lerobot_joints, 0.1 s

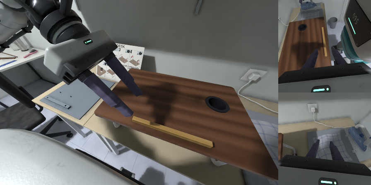R joints 139 88 -116 121 -108 84 51, 475 -465 279, 61 -22 -76, -35 -94 0, 45. L joints 107 70 -70 133 -47 73 -17, 284 105 319, 2 -64 -77, -100 -4 0, 60. Torso joints 271. Base. Head 22 45. Camera 146 31 503, 66 27 -70, 38 -93 0
{"right_j1.pos": 139.4, "right_j2.pos": 88.2, "right_j3.pos": -115.6, "right_j4.pos": 120.6, "right_j5.pos": -108.5, "right_j6.pos": 84.1, "right_j7.pos": 51.0, "right_grip.pos": 35, "left_j1.pos": 107.4, "left_j2.pos": 69.5, "left_j3.pos": -70.0, "left_j4.pos": 132.8, "left_j5.pos": -47.4, "left_j6.pos": 73.0, "left_j7.pos": -17.2, "left_grip.pos": 47, "t1.pos": 270.7, "forward.pos": 0.0, "left.pos": 0.0, "turn_left.pos": 0.0, "pan.pos": 22.1, "tilt.pos": 44.6}

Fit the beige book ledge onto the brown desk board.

{"done": true}
